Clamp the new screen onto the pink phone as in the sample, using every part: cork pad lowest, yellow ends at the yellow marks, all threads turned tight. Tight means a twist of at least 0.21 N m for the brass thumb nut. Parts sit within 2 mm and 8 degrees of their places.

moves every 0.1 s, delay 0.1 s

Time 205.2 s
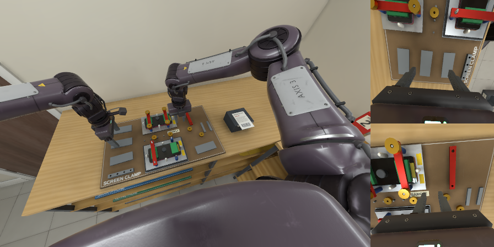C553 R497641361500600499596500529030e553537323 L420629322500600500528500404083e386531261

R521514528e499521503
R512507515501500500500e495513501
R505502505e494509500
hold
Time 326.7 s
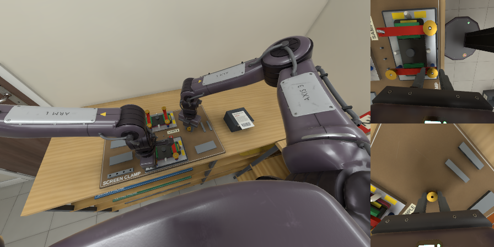C553 R506651348500600499587499451027e562539323 L465637296500600500529500404034e400541278

hold
L500499499500499500500
hold
L500499499
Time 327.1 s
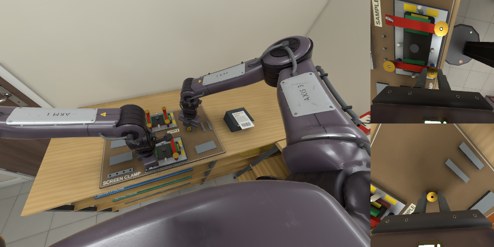C553 R506651348500600499587499451027e562539323 L465638296500600500536500407025e400541278

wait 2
L500499499500517500500e503494501
L500499499500534500500
L500499499500544500500
L500499499500551500500e504489501
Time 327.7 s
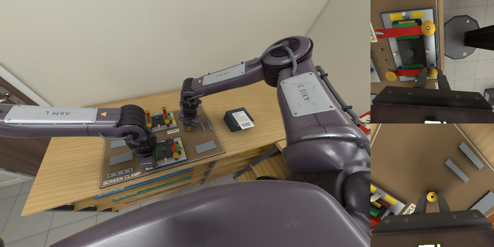C553 R506651348500600499587499451027e562539323 L465638296500600500483500401025e401538278

L500499499500554500500
L500499499500555500500
L500499499500555500500e506489501
L500499499500555500500
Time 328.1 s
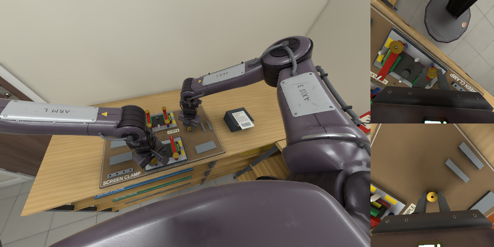C553 R506651348500600499587499451027e562539323 L465637296500600500421500439025e403533278

L500499499500554500500
L500499499500554500500e507487501
L500499499500555500500
L500499499500555500500
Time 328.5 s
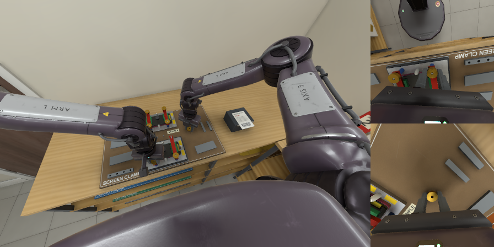C553 R506651348500600499587499451027e562539323 L465638296500600500402500518025e406528279

L500499499500554500500e507488500
L500499499500554500500
L500499499500555500500
L500499499500555500500e511487500
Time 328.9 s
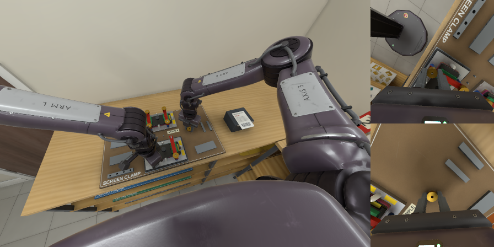C553 R506651348500600499587499451027e562539323 L465638296500600500448500585025e409523279

L500499499500555500500
L500499499500553500500
L500499499500546500500
L500499499500538500500e510491500
